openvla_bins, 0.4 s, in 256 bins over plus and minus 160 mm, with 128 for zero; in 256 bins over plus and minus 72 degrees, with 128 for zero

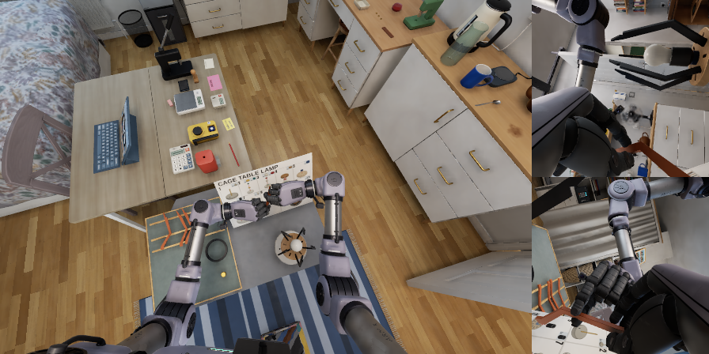R 17 67 752, -71 -7 70, -67 35 -65, 10, tips 15 34 124, 21 59 126, 5 59 125, -11 40 66, -27 38 59. L 1 109 783, 71 -33 63, -70 -25 66, 0, tips 16 -37 124, 21 -57 125, 5 -45 62, -12 -43 56, -28 -40 51. Base. Head 5 69. Camera 1006, 0 -36 -93

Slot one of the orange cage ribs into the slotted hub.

128 128 128 128 128 128 0 128 131 128 127 124 128 128 124 128 128 128 128 128 128 128 128 128 128 128 128 128 0 128 128 128 128 128 128 128 128 128 128 128 128 128 128 128 128 128 128 128 128
